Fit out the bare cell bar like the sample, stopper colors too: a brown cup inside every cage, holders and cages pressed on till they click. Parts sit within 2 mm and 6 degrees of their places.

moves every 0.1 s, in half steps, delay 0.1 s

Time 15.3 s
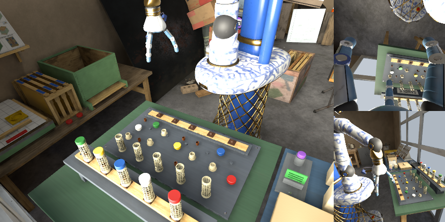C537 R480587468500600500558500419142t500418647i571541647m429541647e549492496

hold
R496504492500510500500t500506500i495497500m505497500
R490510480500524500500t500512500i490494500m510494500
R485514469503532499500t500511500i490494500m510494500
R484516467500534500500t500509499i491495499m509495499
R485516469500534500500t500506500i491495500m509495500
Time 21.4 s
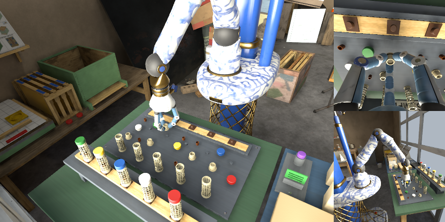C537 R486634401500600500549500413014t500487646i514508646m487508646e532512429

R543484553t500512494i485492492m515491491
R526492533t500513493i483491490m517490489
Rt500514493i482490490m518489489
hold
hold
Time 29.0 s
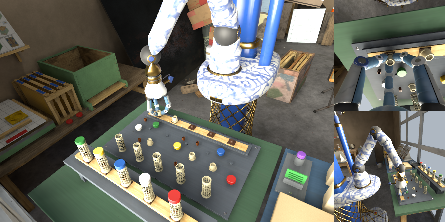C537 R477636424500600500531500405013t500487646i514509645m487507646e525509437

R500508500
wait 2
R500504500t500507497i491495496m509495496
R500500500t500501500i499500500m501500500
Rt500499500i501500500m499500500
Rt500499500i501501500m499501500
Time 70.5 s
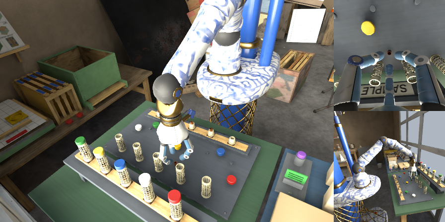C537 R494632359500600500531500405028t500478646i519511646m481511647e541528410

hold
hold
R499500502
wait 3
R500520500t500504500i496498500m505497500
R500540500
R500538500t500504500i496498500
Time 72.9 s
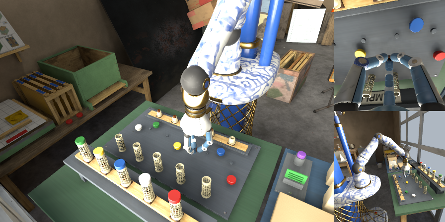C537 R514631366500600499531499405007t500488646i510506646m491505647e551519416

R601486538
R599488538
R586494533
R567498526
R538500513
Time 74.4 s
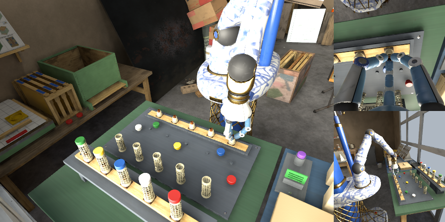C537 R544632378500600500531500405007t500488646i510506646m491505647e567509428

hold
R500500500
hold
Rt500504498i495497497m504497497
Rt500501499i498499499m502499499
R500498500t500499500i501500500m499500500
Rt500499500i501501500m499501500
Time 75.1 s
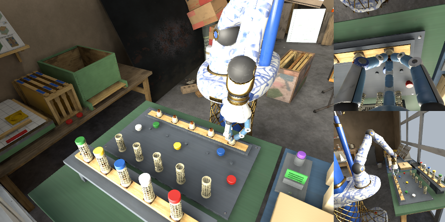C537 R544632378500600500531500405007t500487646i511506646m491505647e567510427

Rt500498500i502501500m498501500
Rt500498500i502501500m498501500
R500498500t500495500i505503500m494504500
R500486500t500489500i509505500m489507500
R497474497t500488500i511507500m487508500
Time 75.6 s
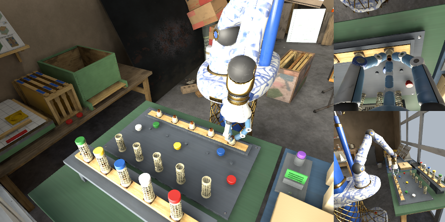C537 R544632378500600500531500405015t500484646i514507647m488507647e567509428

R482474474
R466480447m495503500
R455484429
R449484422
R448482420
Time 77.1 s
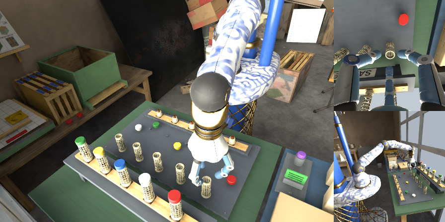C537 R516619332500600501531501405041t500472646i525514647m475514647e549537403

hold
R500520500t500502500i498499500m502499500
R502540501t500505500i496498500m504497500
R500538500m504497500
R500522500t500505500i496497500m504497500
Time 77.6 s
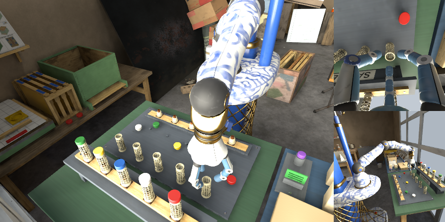C537 R516624332500600500531500405037t500474646i523514647m477513647e549538403

R500510500t500505500i496497500m505498500
Rt500504500i496497500m505498500
Rt500505500i495498500m505498500
Rt500505500i495498500m505497500
Rt500501500i499500500m501499500
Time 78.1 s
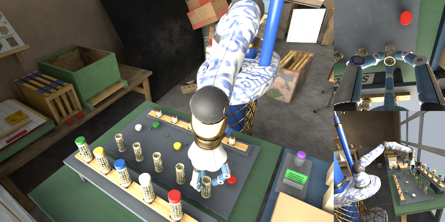C537 R516627332500600500531500405023t500481647i518510647m483510647e548539402

R500498500t500505497i491495495m509495495
R500486500t500512494i483490490m517490490
R504474506t500517491i478487486m522487486
R518470532m520488487
R536470560i480489488e543432539
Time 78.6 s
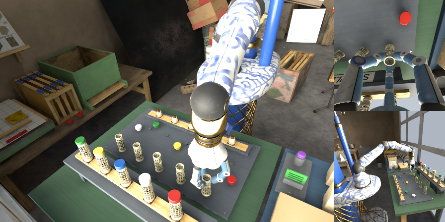C537 R516624332500600500531500405019t500483646i516508646m486509646e549538403

R548470581e553420553
R553474589
R556478594
R557480597
R557482597
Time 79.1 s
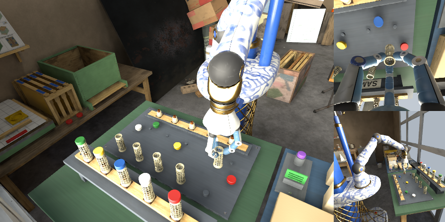C537 R528617353500600499531499405018t500483646i516508646m486509646e561517418

R556484592
R548490581
R538496565
R521498537
R506498513
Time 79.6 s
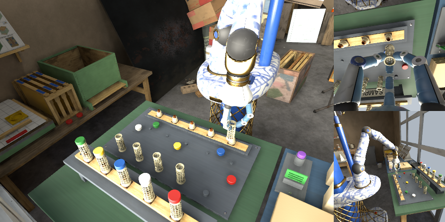C537 R542614375500600499531499405018t500483646i516508646m486509646e565503437

hold
hold
R506508506502500501500
R509518510504500501500e513506494
R507520509e512508490
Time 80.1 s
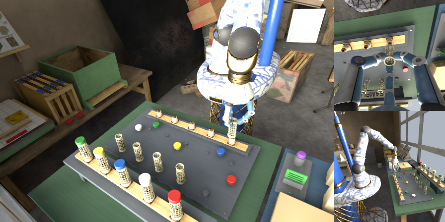C537 R543615377500600500531500405018t500483646i516508646m486509646e565503438

R502520505
R501522503
R500524500
R500522500
R500520500
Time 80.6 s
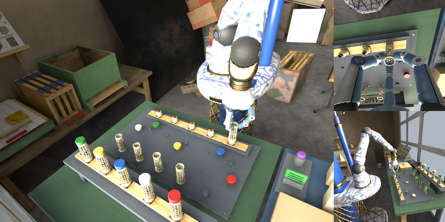C537 R544621379500600502531502405018t500483646i516508646m486509646e567505434

R500518500
R500516500
R500516500i479490488m518487488
hold
Rt500515492i480489488m519488488
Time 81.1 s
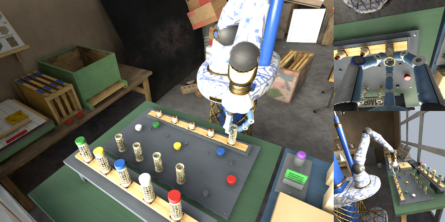C537 R544623379500600501531501405018t500483646i516508645m486508645e567506433

hold
Rt500512495i484492492m515491492
R500506500t500504499i494497498m505497498
R499500502t500499500i500501500m499500500
Ri501501500m499501500
R500502500t500499500i501501500m499501500
Rt500498500i501501500m499501500
R500498500t500494500i504503500m495503500
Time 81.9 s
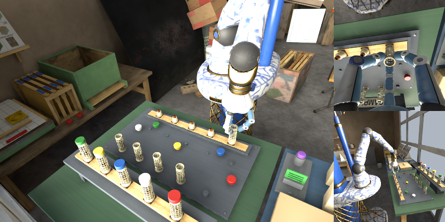C537 R544623379500600502531502405023t500481646i518509646m484510646e567506433

R500486500498500499500t500491500i507504500m492504500
R496472499i506504501m493504501
R483454490498500499500
R465444473t500499501
R441452456
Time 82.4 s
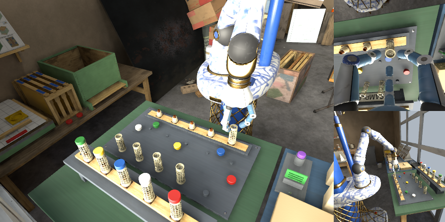C537 R542616377500600500531500405040t500472646i524514646m476514646e566504436

R425470443e481524457
R417490436
R417504436
R414514437
R416522438
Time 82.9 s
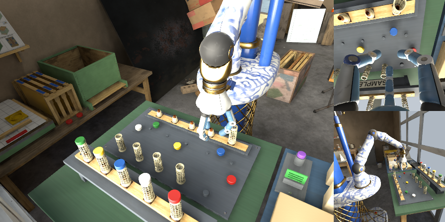C537 R521611361500600501531501405040t500472647i525514647m476514646e559511425

R418526437
R420528439
R430528447e455564454
R445524459
R470514477
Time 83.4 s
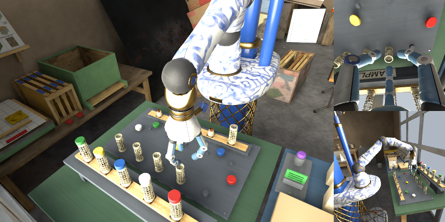C537 R501618346500600501531501405040t500472647i525514647m476514646e545528409

R490506492
hold
hold
hold
R500520500t500504500i497499500m502499500
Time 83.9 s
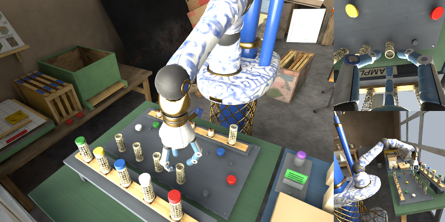C537 R498619344500600500531500405040t500472647i525514647m476514646e542532407

R500540500t500506500i496498500m504497500
R500538500t500506500i496498500
R502522501t500506500i496497500m504497500
R502510501t500506500i496497500m504498500
R500504500t500506500i496497500m504498500
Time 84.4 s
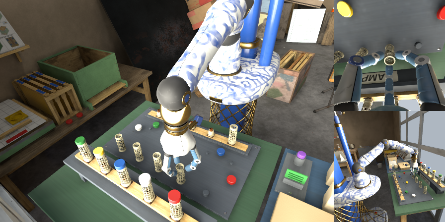C537 R498626344500600500531500405028t500480647i520511647m480511647e542534406

Rt500506500i495498500m504498500
Rt500506500i495498500m504498500
Rt500504497i494497497m505497497
R500498500t500510494i487492492m514492492
R500486500t500516491i479488487m521488487
R502474505t500517491i479488487m521488487
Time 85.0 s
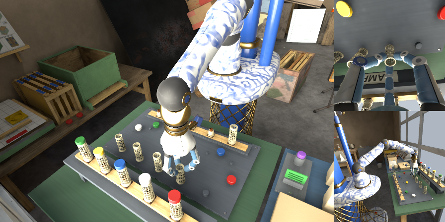C537 R498627344500600500531500405020t500485646i516509647m483510646e542534406

R519470530
R537470558
R550472580t500515492e548426551
R555474590
R558478593
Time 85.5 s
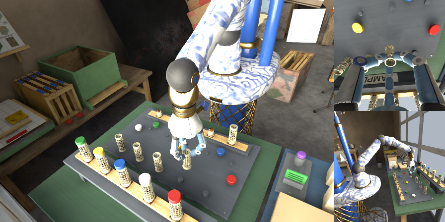C537 R505619355500600499531499405018t500486646i516508646m484509646e549522414

R560480594
R559482596
R558484593
R549490581
R541496564e515472552
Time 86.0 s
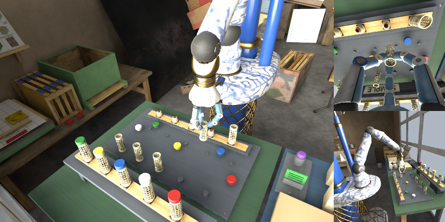C537 R521615379500600499531499405018t500486646i516508646m484509646e557504434

R523498536i479490487m521488487e511488527
hold
hold
hold
R507508511499500502500
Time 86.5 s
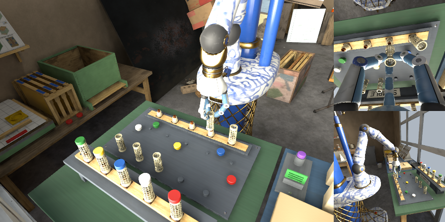C537 R526614388500600500531500405018t500486646i516509646m483509646e559500442

R510516519497500501500
R508518513497500501500
R504520506
R502522501
R500522500
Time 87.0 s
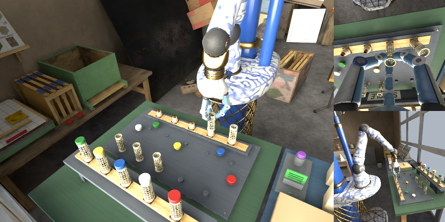C537 R528618391499600499531499405018t500486646i516509646m483509646e560500442

R499522502
R500522500
R500518500
R500516500i479491488m522489487
hold
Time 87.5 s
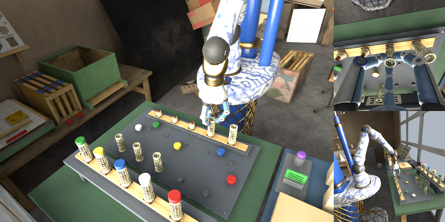C537 R528623391499600499531499405018t500486646i515508645m483509646e559502438

Rt500515492i480489489m521488488
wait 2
R500506500t500508496i490494495m511494495
R500500500t500501500i499500500m501500500
Rt500499500i500501500m499500500
Rt500499500i501501500m499501500
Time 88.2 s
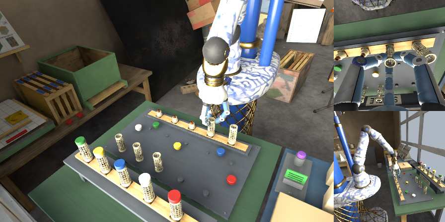C537 R528623391499600499531499405019t500485646i516509646m482510646e559502438

R500502500t500498500i501501500m499501500
R500498500t500498500i502501500m499501500
R500486500501500498500t500488500i508505500m493505500
R497472497503500499500t500489500
R478464479503500499500i505503500m495503500
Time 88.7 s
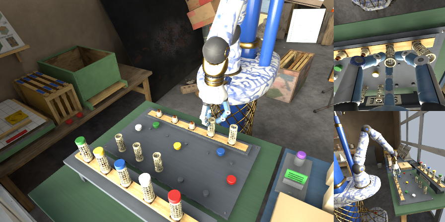C537 R528622391499600499531499405028t500480646i520511646m479512646e559501439

R457464459i502501501m499500501
R437472446
R426480440e481530446
R420492439m501500500
R417502441
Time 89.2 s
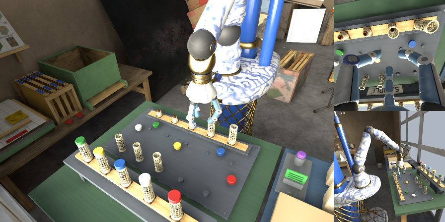C537 R515614380500600500531500405041t500472646i525514647m475514647e555505433

R415508442
R415514442
R416518443
R418520445
R428516453e453560460
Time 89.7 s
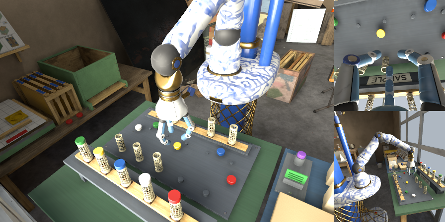C537 R493616364500600501531501405041t500472646i525514647m475514647e543519417

R443514463
R469508478
R490502492
hold
R500500500
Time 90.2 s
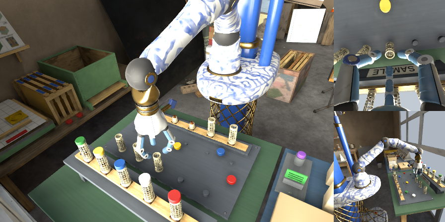C537 R481619356500600501531500405041t500472646i525514647m475514647e534530410

R500504500t500502501i497499500m503498500
R500520500t500504501i496497500m505497500
R500538500t500504500i496497500m505497500
R500536500t500506500i496497500m505497500
R500524500t500506500i495498500m505497500
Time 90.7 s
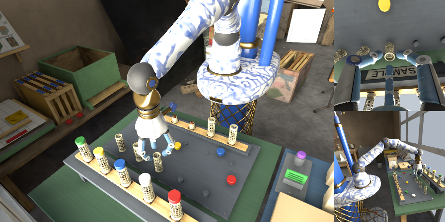C537 R480623356500600500531500405033t500475647i522512647m479512647e534531410

Rt500505500i495498500m505497500
Rt500506500i495497500m505497500
Rt500506500i495497500m505497500
Rt500504498i495497497m506496497
Rt500509494i487492492m514491491
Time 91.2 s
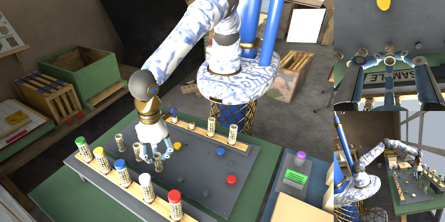C537 R480627356500600500531500405021t500482648i517510648m484509648e533532409

R500498500t500516491i479488487m521487486
R500486500t500517491i478488487m521488486
R504474506i479489487
R519470530
R537470558
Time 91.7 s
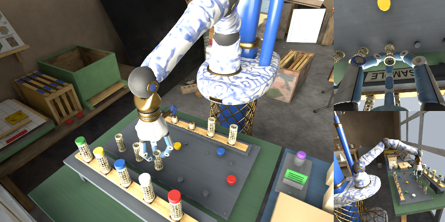C537 R481624356500600500531500405018t500483646i516509646m486508646e534531410

R553472578
R560476587e550428556
R561478590e548434562
R563480592e542438568
R562482594
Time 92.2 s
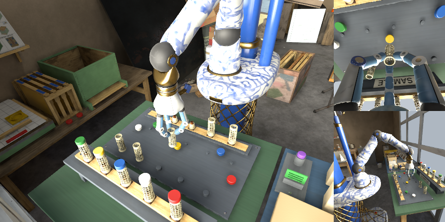C537 R494617376499600499531499405018t500483646i516508646m486508646e545512424

R561484592
R553490578
R541496564
R523500536
R509500512
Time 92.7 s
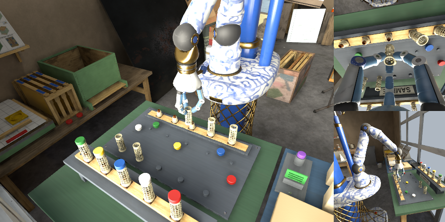C537 R508614398499600499531499405018t500483646i516508646m486508646e552499443

hold
hold
R504508506503500499500
R509516510
R507520509503500499500
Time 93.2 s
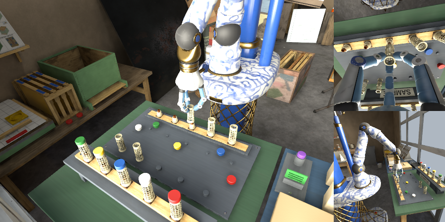C537 R510615400500600500531500405018t500483646i516508646m486508646e552499444

R502520505
R499520502
R500522500i478490487m520487487
R500524500
R500524500
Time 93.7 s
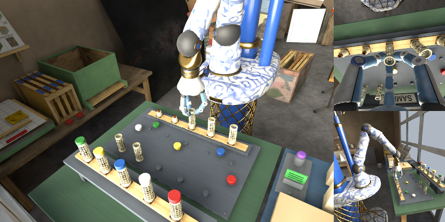C537 R511621401500600502531501405018t500483646i516509646m486508646e551501441

R500518500
R499516502
R500516500
Ri480488488m521488487
hold
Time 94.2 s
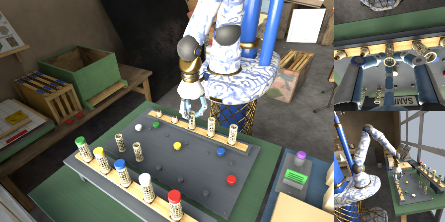C537 R511624401500600501531501405018t500483646i515509645m486508646e551502438

hold
R502506501t500508496i489494495m511494494
R502500501t500501500i499500500m500500501
Rt500499500i500501500m499500500
R499502502t500499500i501501500m499501500
Rt500498499i501501499m499501499
R500498500t500498500i502501500m498501500
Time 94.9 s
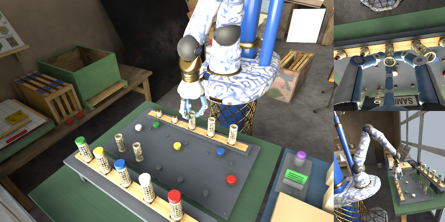C537 R511623401500600501531501405022t500481646i517510646m484509647e551502439

R500486500497500501500t500492500i508504500m491505500
R500472500i508504501
R500466500t500494500i505503500m494504500e511488523
R495468496i501501500
R473476480
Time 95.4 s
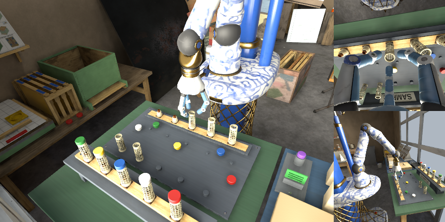C537 R511619401500600500531500405039t500473646i525514646m476514646e552500443

R447484464
R428494451
R421500446
R418506443
R418508443e460548441
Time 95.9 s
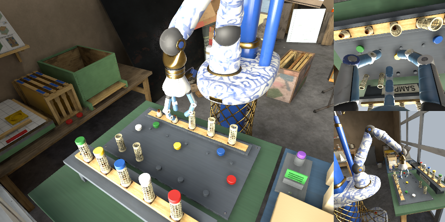C537 R497615391500600501531501405041t500472646i524514646m475514646e547505434

R418510443e456552444
R418510445e450554450
R418510445e445558457
R420512444e444564461
R430512452
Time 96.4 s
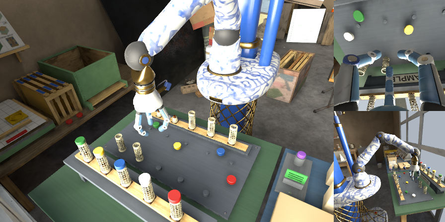C537 R475617376500600501531501405041t500472646i524514646m475514646e533520419

R443510463
R469506478
R490502492
hold
hold
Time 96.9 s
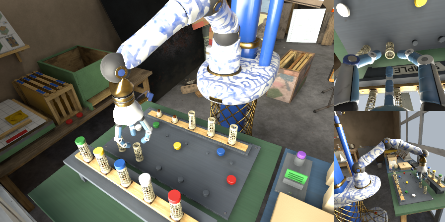C537 R463619368500600501531501405041t500472646i524514646m475514646e524531414

R500520500t500501500i499499500m502499500
R500538500t500504500i497498500m504498500
R498536499m504498500
R500524500t500504500i497498500m504498500
Rt500504500i497498500m504498500
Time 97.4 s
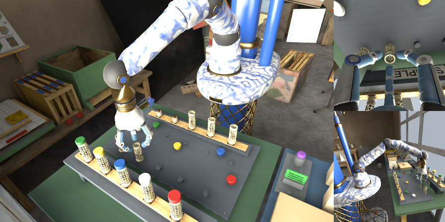C537 R463625368500600501531501405035t500475646i522513646m478513646e523533413

R500502500i497498500m504498500
R500500500t500504500i497498500m504497500
Rt500504500i497498500m504497500
Ri497498500m504497500
R500496500t500504500i497498500m504498500
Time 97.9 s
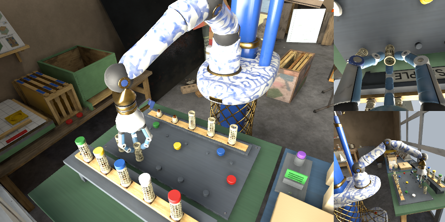C537 R463627368500600500531500405023t500481646i518510646m483510647e523533413

R500486500t500503499i496498499m505497498
R502474505t500509496i488494494m512493493
R519470530t500515492i480489488m520488487
R539472557t500515491i479489487m520488486
R554472575t500515492i480489488m519488487e552428540
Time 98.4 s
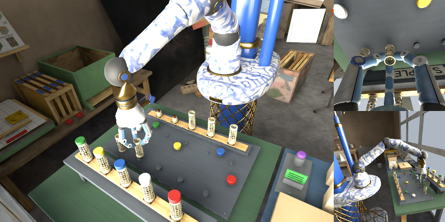C537 R464622370500600500531500405019t500483646i516509646m486508646e525529415

R561474585e553426549
R563478591t500514493e549430558
R563480592m519489488e545436563
R563482591e542442568
R562484588e536448570
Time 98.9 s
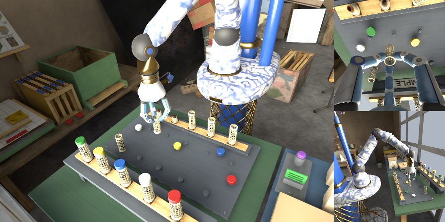C537 R480616393499600499531499405018t500483645i516509646m486508646e538509429

R555490579e530460564
R544496562
R524500534
R509500512
hold
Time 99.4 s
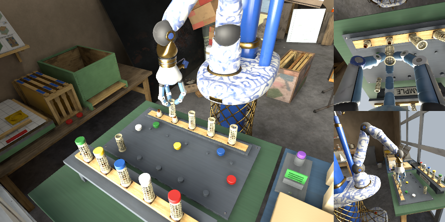C537 R493614410499600500531500405018t500483645i516509646m486508646e545499445

hold
R502508505501500496500
R507518511504500495500
R506520508
R503520503i480490488m518488488
